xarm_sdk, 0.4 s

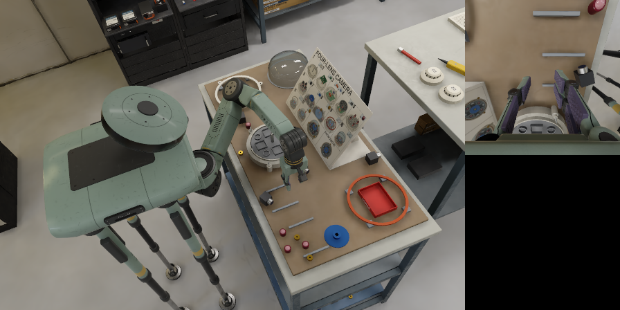R 540 -130 111, 0 1 -100, -100 -1 0, 43. Base. Camera 236 -816 1312, 9 60 -80, 93 -33 -14
arm.set_servo_cartesian([539.7, -129.6, 110.6, -179.9, 0.4, -89.5])
arm.set_gripper_position(308)
base.move(0.0, 0.0, 0.0)

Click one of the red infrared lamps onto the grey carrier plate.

arm.set_servo_cartesian([514.2, -226.5, 96.0, -179.9, 0.0, -89.5])
arm.set_gripper_position(287)
base.move(0.0, 0.1, 0.0)
